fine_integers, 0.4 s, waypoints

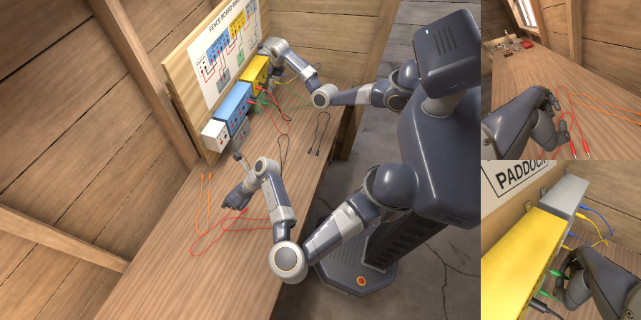R 688 -438 186, 34 30 -89, 4 -95 -30, 1, tips 18 35 106, 19 57 108, 7 45 62, -10 43 56, -22 42 51. L 554 279 179, 42 -13 -90, -29 -96 0, 11, tips 17 -29 107, 17 -65 108, 6 -43 74, -10 -41 66, -22 -39 59. Base. Camera 203 593 1047, 37 -46 -81, -89 -43 -16
68808,-43798,18584,-27893,134,-4945,105,1847,3511,10619,1912,5689,10794,654,4545,6230,-1043,4262,5593,-2218,4203,5078,55440,27910,17932,29644,-4390,6873,1060,1713,-2880,10658,1742,-6532,10784,649,-4349,7374,-986,-4074,6618,-2175,-3949,5903,0,0,0

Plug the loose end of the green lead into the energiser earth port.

69845,-43496,18781,-27885,117,-4964,0,2332,6317,8515,2549,3067,8585,654,4445,6430,-1043,4263,5693,-2164,4163,5102,55469,27930,17911,29646,-4389,6872,1001,1749,-2893,10660,1742,-6584,10768,648,-4345,7312,-986,-4075,6630,-2135,-3953,5822,6,3,3
